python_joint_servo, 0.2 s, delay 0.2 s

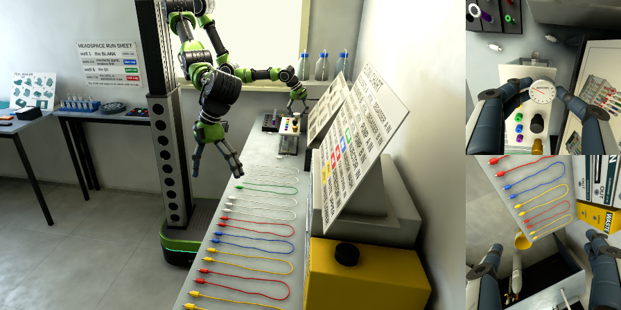R joints 65 57 40 -25 -108 -46, 341 -879 322, 17 -27 -95, 91 -33 26, 126, tips 0 -75 146, 12 74 147, -12 74 147. L joints -20 19 79 -11 -59 -164, 622 40 159, -1 1 -100, 99 -11 -1, 33, tips 0 26 145, 12 -25 146, -12 -24 146. Torso joints 825. Base. Camera 499 -1583 757, -13 87 -47, 99 13 -3
right.servo_j([1.139, 1.002, 0.701, -0.444, -1.884, -0.797])
right.gripper.move(0.126)
right.move_thumb(0.000, -0.075, 0.146)
right.move_index(0.012, 0.074, 0.147)
right.move_middle(-0.012, 0.074, 0.147)
left.servo_j([-0.351, 0.327, 1.381, -0.183, -1.037, -2.863])
left.gripper.move(0.033)
left.move_thumb(0.000, 0.026, 0.145)
left.move_index(0.012, -0.025, 0.146)
left.move_middle(-0.012, -0.024, 0.146)
torso.move(0.825)
base.move(0.000, 0.000, 0.000)

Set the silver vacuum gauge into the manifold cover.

right.servo_j([1.139, 1.000, 0.703, -0.445, -1.885, -0.798])
left.servo_j([-0.342, 0.321, 1.393, -0.145, -1.024, -2.920])
left.gripper.move(0.019)
left.move_thumb(0.000, 0.025, 0.145)
left.move_index(0.012, -0.024, 0.146)
left.move_middle(-0.012, -0.023, 0.146)
